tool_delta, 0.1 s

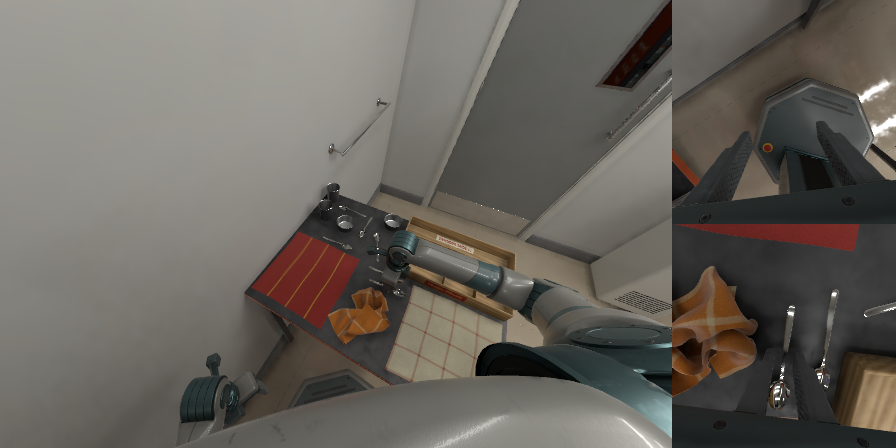R 186 775 348, 0 100 0, 50 0 87, 24. L -247 814 17, 3 100 0, 79 -2 62, 83. Base. Head -12 50. Camera 1590, 0 77 64, 100 0 0

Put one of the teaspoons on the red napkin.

R500501500500500500488 L500500500 B500500500
